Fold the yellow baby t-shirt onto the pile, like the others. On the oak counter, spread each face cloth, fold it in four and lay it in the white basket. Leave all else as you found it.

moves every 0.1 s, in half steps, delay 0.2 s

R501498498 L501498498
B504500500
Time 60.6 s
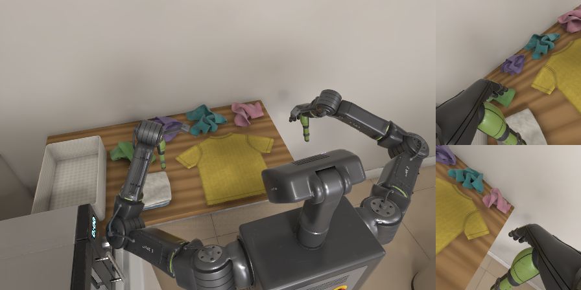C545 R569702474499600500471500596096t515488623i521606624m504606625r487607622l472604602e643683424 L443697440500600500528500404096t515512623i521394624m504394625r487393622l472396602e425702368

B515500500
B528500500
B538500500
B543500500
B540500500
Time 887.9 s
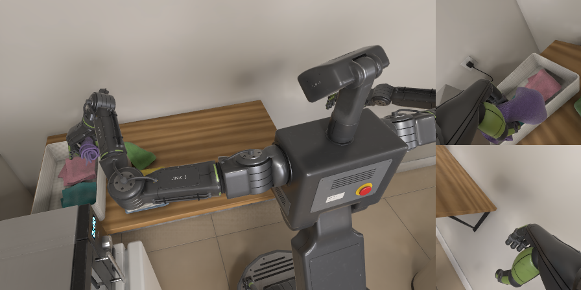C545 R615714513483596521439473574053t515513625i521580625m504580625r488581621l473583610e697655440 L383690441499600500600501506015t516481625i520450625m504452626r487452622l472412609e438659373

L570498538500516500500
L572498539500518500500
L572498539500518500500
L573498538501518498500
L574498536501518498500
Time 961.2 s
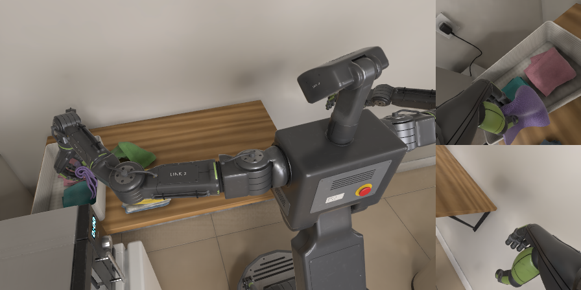C545 R615714513483596521439473574053t515513625i521580625m504580625r488581621l473583610e697656439 L374705429533594508592466522008t516471625i520447626m504449627r487452622l472451609e437659378

L493514496
L491512495
L489508495
L489504495
L487502494501500503500
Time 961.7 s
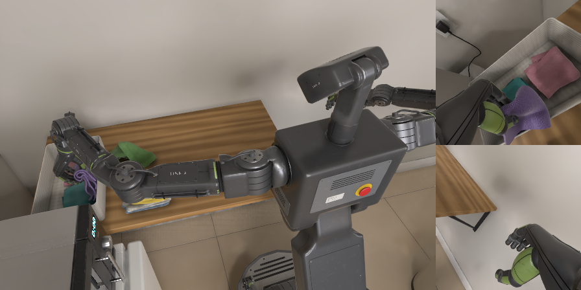C545 R615714513483596521439473574053t515513625i521580625m504580625r488581621l473583610e697656439 L372708428533594508591466522008t516471625i520447626m504449627r487452622l472451609e437660379

L485502493
L485504493499500502500
L485504493500500504500
L485504493
L487506494500500504500
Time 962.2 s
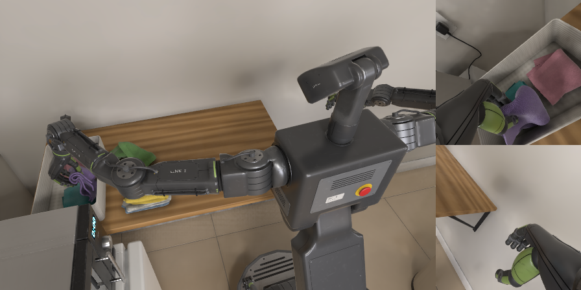C545 R615714513483596521439473574053t515513625i521580625m504580625r488581621l473583610e697656439 L367710427531595508592468522008t516470625i520447626m504449627r487452622l472451609e437660382

L489508495500500504500
L490508494500498504500
L490508494501498506500
L490510494501500506500
L488510493500500504500
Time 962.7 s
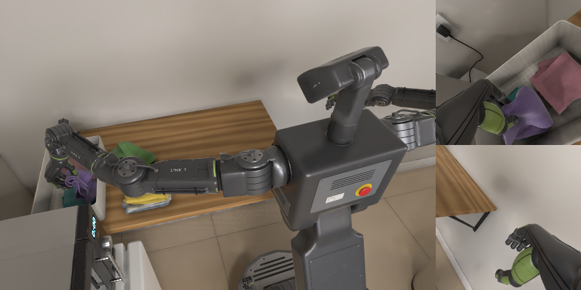C545 R615714513483596521439473574053t515513625i521580625m504580625r488581621l473583610e697656439 L363713426527596508593472523008t516470625i520447626m504449627r487452622l472451609e437661384

L489508495500500504500
L490508496501500506500
L490510496501500506500
L490510494499498506500
L491510495499498506500
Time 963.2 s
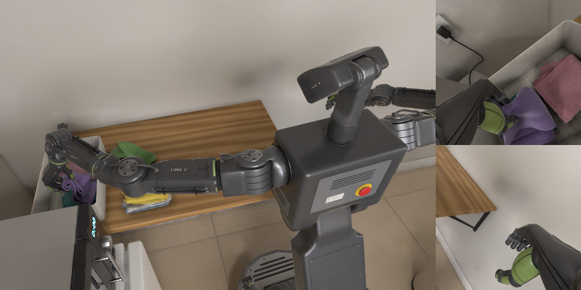C545 R615715513483596521439473574053t515513625i521580625m504580625r488581621l473583610e697656439 L359717425523597508594476522008t516470625i520447626m504449627r487452622l472451609e437662385

L491510495501500506500
L491510495501500506500
L491510495500500504500
L490512496499500506500
L490512496499500506500
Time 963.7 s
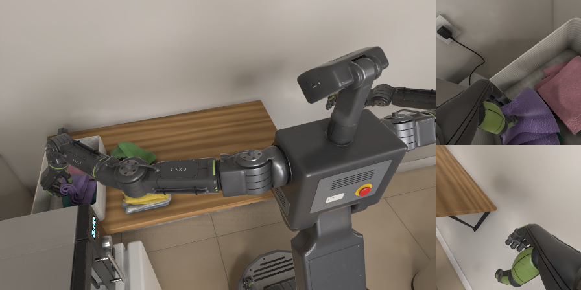C545 R615714513483596521439473574053t515513625i521580625m504580625r488581621l473583610e697656439 L356721424518598508595480523008t516470625i520446626m504448627r487452622l472451609e437664386

L491510495499500506500
L490510496499500506500
L491510495499498506500
L495506497
hold
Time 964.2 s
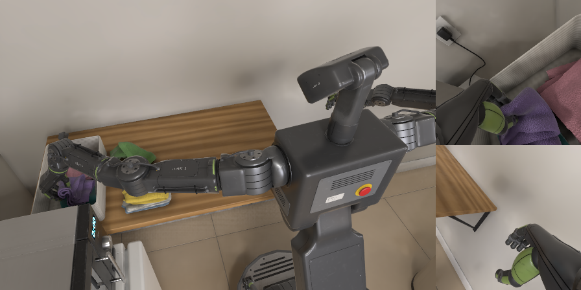C545 R615714513483596521439473574053t515513625i521580625m504580625r488581621l473583610e697656439 L353724423514599507596485523008t516470625i520446626m504448628r487452622l472451609e438666389

hold
hold
L501496503500500504500t501478493i500512496m501507496r500498500l499498501
L501496506499500506500t499494498i501496500m500492499r500491501l497489502
L502498504499500506500t499512499i500481500m500478498r499476502l498476501
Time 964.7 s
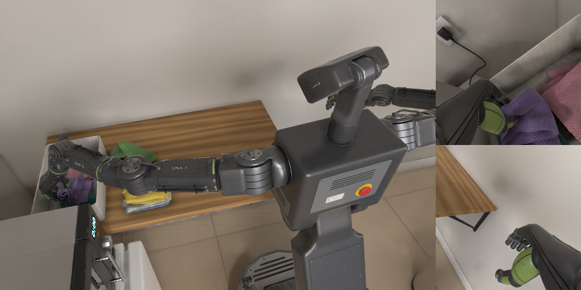C545 R615715513483596521439473574053t515513625i521580625m504580625r488581621l473583610e697656439 L352726423512599506596487524008t516470625i520446626m504448628r487451622l472451609e438666390

L502496501499500509500t498518499i499478499m500471499r500470500l502470499
L501494498499500509500t499520500i499481498m500479498r501478499l503478498
L500494496499500506500t500511500i500487498m500491499r502489498
L499496497499500506500t500503500i500494499m500499499r501497499l501496499
L498496499498500508500
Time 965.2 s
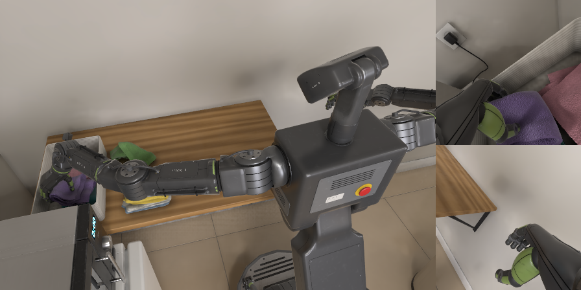C545 R615714513483596521439473574053t515513625i521580625m504580625r488581621l473583609e697656439 L351725424505600505597494524052t515487624i520422626m504418626r487420623l472418610e438666386

L498494499498500508500i500501500
L498494499498500508500
L498494496500500507500
L498494496500500507500
L498494496498500508500
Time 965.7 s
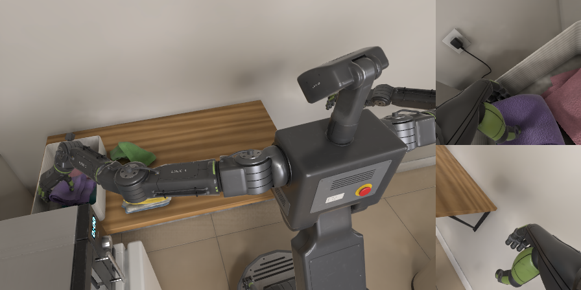C545 R615715513483596521439473574053t515513625i521580625m504580625r488581621l473583610e697656439 L350725424499600503597501524055t515488624i521419625m504418625r488418622l473416609e438666384

L499494497498500508500
L499494497498500508500
L498494499499500506500
hold
L503496499
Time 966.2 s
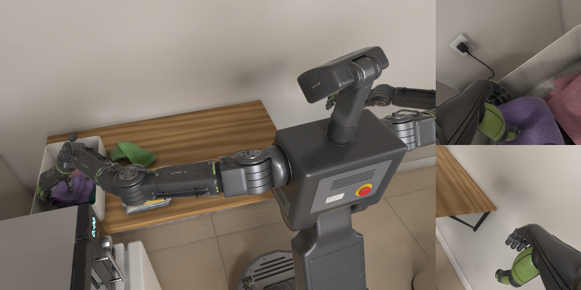C545 R615714513483596521439473574053t515513625i521580625m504580625r488581621l473583610e697656439 L349724423491600501597508524054t515488624i521419625m504419625r488418622l473416609e438666381

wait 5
L504498498t500512500i500488500m500488500r500488500l500492499
Lt500514500i500486500m500486500r500486500l500490498
L506496499m500488500
L507496500501500498500t500506500m500492499l500496499
L509498501t500504499l500497499
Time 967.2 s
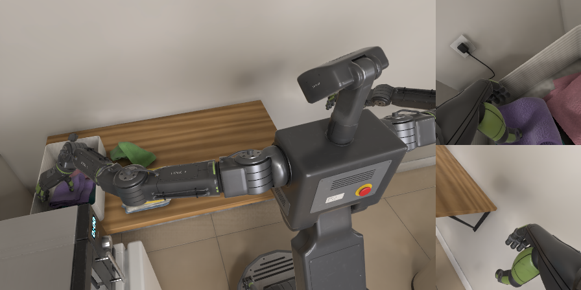C545 R615715513483596521439473574053t515513625i521580625m504580625r488581621l473583610e697656439 L349724423491600501597508524072t515497625i521409625m504410626r488408622l472409608e438666381

L509498501501500498500t500503500m500499500
L507496500m500501500
L509496501501500498500m500502500
L509498501t501500500
L508498502501500498500
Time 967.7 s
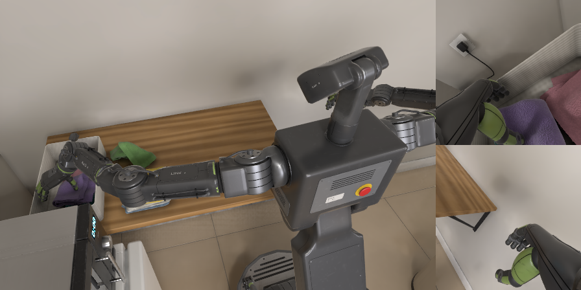C545 R615714513483596521439473574053t515513625i521580625m504580625r488581621l473583610e697656439 L350724424492600502597507524084t515504624i521405625m504403625r488404622l472404606e438665380

L506496501t500499499
L506496501
Lt500499500
hold
hold
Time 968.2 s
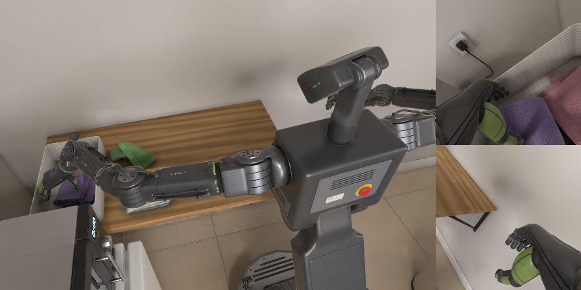C545 R615714513483596521439473574053t515513625i521580625m504580625r488581621l473583610e697656439 L352724424494600503597506524082t515502624i521405625m504404625r488404622l472404606e438665379

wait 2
Lt500495500i500506500m500506500r500504500l500504502
hold
L504496498t500495500i500505500m500505500r500504500
Lt500496500i500503500m500501500r500508500l500507501
L502498497t500490500i500506500m500503500r500508500l500507501
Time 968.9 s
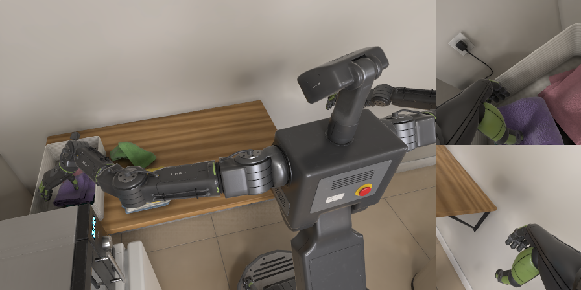C545 R615714513483596521439473574053t515513625i521580625m504580625r488581621l473583610e697656439 L352724424494600503597506524072t515497624i521410625m504410625r488408622l472407608e438665379

Lt500499500i501500500m500501500r500501500l500501500
L499496497l500496500
L498496496i500497500
L497496498
hold
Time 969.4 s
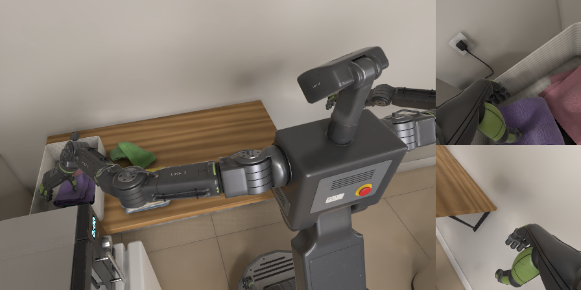C545 R615714513483596521439473574053t515513625i521580625m504580625r488581621l473583610e697656439 L352724424494600502597506524067t515494624i521412625m504412625r488412622l472410609e438665379

L499498497
hold
L501496498
hold
hold
hold
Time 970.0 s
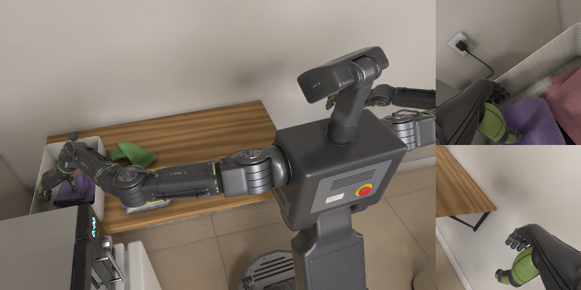C545 R615714513483596521439473574053t515513625i521580625m504580625r488581621l473583610e697656439 L351724424494600503597506524068t515495624i521412625m504412625r488412622l472410609e438666380

L503486499
L504476498
L504472498
L507472500
L512472500499500497500
L518474502
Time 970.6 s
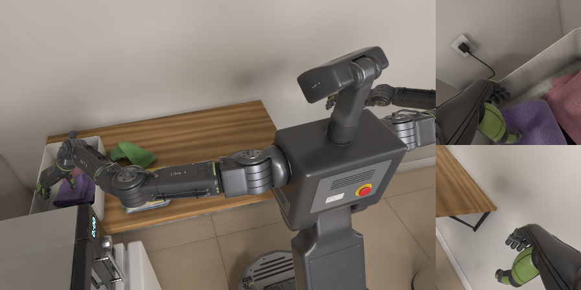C545 R615714513483596521439473574053t515513625i521580625m504580625r488581621l473583610e697656439 L351721424494600502597506524068t515495624i521412625m504412625r488412622l472410609e437664379

L521478504501500498500
L523482505
L523484505
L524486503
L526488504
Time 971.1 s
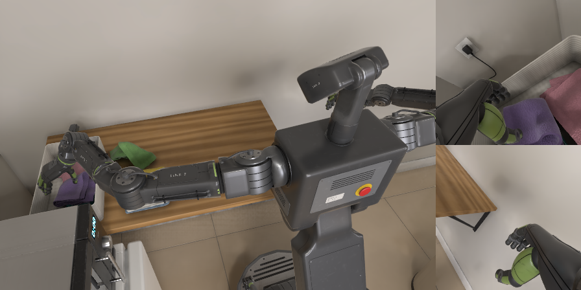C545 R615714513483596521439473574053t515513625i521580625m504580625r488581621l473583610e697656439 L355715425495600503597504524068t515495624i521412625m504412625r488412622l472410609e438662375

L524490503
L517494503
hold
hold
hold
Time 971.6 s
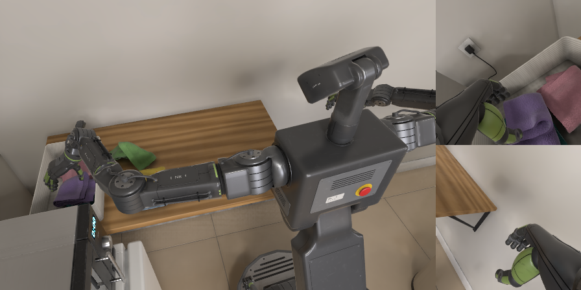C545 R615714513483596521439473574053t515513625i521580625m504580625r488581621l473583610e697656439 L361713426495600503597504524068t515495624i521412625m504412625r488412622l472410609e438661372

hold
L502504497497504501500t500505500i500495500m500495500r500494500l500495498
L503510495496508502500t500511500i500490500m500489500r500489500l500491496
L504514493495508504500i500490500
L506514494495508504500
L507512497496506502500
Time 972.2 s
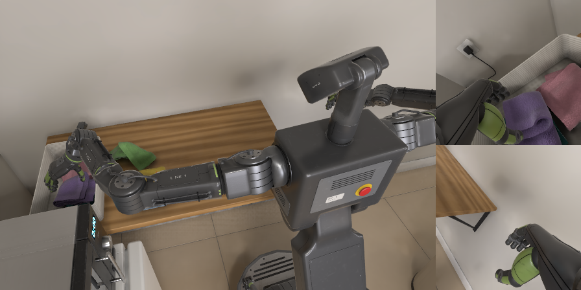C545 R615714513483596521439473574053t515513625i521580625m504580625r488581621l473583610e697656439 L361714426495600501598505522074t515498624i521409625m504409625r488408622l472407608e438661371

L505512496499504502500
L507514497
L507514500500504500500
L506514499499504502500
L507514497
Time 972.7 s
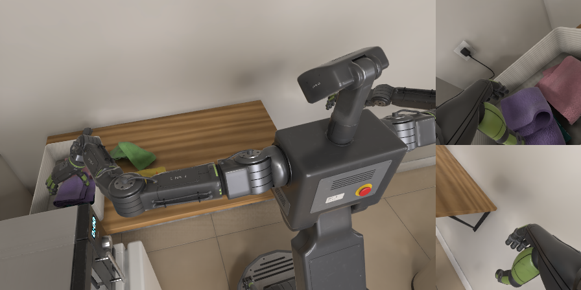C545 R615714513483596521439473574053t515513625i521580625m504580625r488581621l473583610e697656439 L361719425492600499598508516090t515506624i521400625m504401625r488401622l472401605e438661369

L506512499502502501500
L504512498
L504514498499502502500
L504514498
L503514499
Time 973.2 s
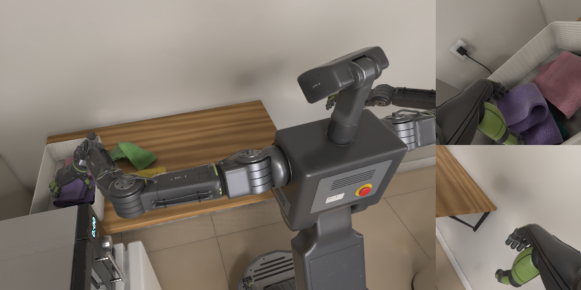C545 R615714513483596521439473574053t515513625i521580625m504580625r488581621l473583610e697656439 L363724425492600499599508513090t515506624i521400625m504401625r488401622l472401605e438661369

L501512498
L501508498
hold
hold
hold
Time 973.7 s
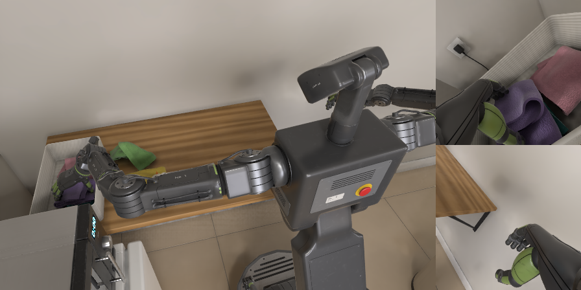C545 R615714513483596521439473574053t515513625i521580625m504580625r488581621l473583610e697656439 L363728425491600499599509513090t515506624i521400625m504401625r488401622l472401605e438662369

L503496499501500503500t500489500i500511500m500511500r500510500l500506503
L506496499t500492501i500505501m500503500r500506500l500505502
L508498498501500503500t500484501i500508501m500504500r500505500l500505502
L509498501t501478500i500511501m500506500r500505500l500505502
L507496500500498504500i500511500
L507496500t501486498i500509499m500507500r500506500l500503500
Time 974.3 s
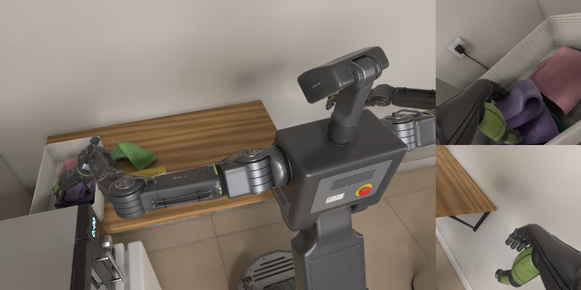C545 R615714513483596521439473574053t515513625i521580625m504580625r488581621l473583610e697656439 L363728425490599499599510513077t515499625i521407626m504406625r488407622l473407608e438661368

L510498499499500502500t500490498i500509499m500510500r500510500l500509500
L509498501499502502500t500495499i500508499m500510500r500512500l500511500
L507498500t500498499m500509499r500511500l500510500
L506498499501500503500i500504500m500506500r500509500l500508500
L506498499t499501500m500504500
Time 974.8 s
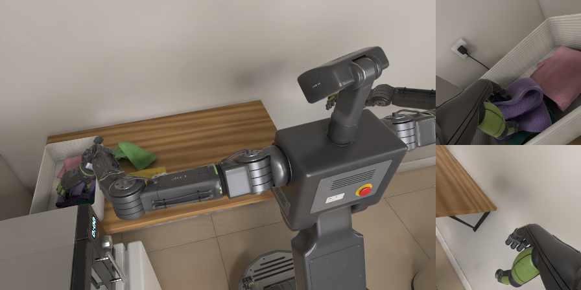C545 R615714513483596521439473574053t515513625i521580625m504580625r488581621l473583610e697656439 L365727425487599498598513513040t516476624i521423625m504419625r488420622l473419609e439661367

Lt499501500r500505499l500503500
Lm500502500l500502500
Lt499500500m500502500r500503500l500502500
hold
hold
Lr500502499
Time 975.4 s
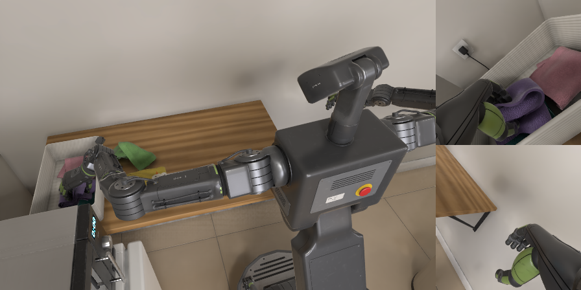C545 R615714513483596521439473574053t515513625i521580625m504580625r488581621l473583610e697656439 L366728425486599498598514513039t516480624i521426626m504425625r488429622l473428609e439661367

Lt499500500
L500500500
hold
hold
L503498499
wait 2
L503500499499500497500
Lt499502500i500498500m500498500r500498500l500497500
L504500500501500498500t499507500i500493500m500494500r500491500l500491501
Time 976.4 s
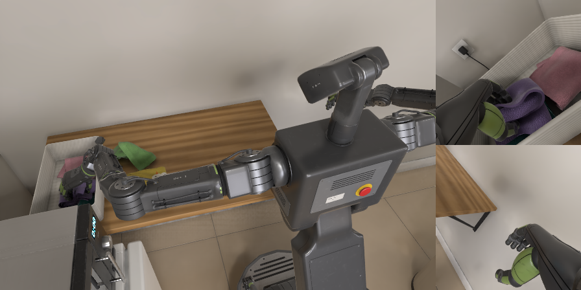C545 R615714513483596521439473574053t515513625i521580625m504580625r488581621l473583610e697656439 L366728425486599498598514513040t516481624i521426625m504425625r487430621l473429609e439661367

Lt500509500i500490500m500491500r500487500l500488500
L506498499t500508500i500491500m500492500r500488500
L506498499t500506500i501494500m500495500r500491500l500493499
L504498500t500505500i501496500m500497500r500494500
L504498500t500502500r500499500
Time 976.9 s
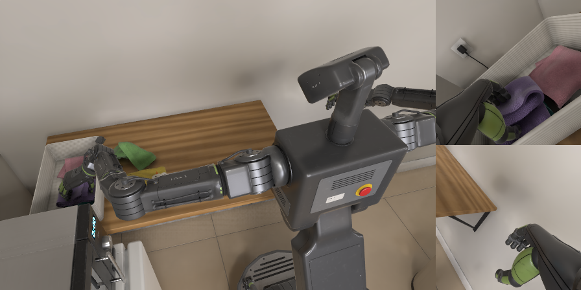C545 R615714513483596521439473574053t515513625i521580625m504580625r488581621l473583610e697656439 L367728425487599499598513513058t515489624i521416626m504416625r487416622l473417609e439661367

Lt500499500r500501500
Lr500502500
Lt500495500i500501500r500506500l500504500
Lt500491500i499504500m500502500
L503498499t500490500i499505500m500503500
Lt500494500m500503500r500503500l500502500
